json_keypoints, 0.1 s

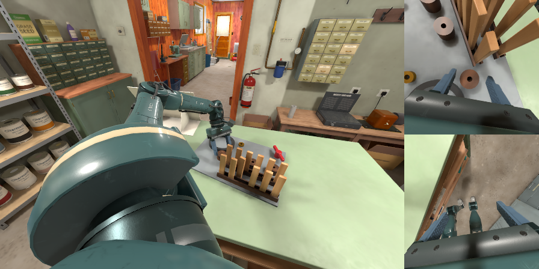R 379 -171 1079, 0 0 -100, 0 -100 0, 110. L 403 507 915, 2 -44 -90, -100 -4 0, 69. Base. Head 63 35. Camera 70 78 1388, 37 72 -58, 89 -46 0
{"right": {"points": [379.3, -171.2, 1198.8, 379.2, -106.2, 1078.9, 379.3, -236.2, 1078.8]}, "left": {"points": [400.5, 559.7, 1023.3, 358.3, 505.6, 915.3, 447.2, 509.2, 915.3]}, "base": [0.0, 0.0, 0.000], "head": [1.095, 0.618]}

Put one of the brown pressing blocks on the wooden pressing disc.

{"left": {"points": [401.9, 560.1, 1022.5, 364.3, 506.6, 914.6, 442.3, 509.9, 914.0]}, "base": [0.1, 0.0, 0.000]}
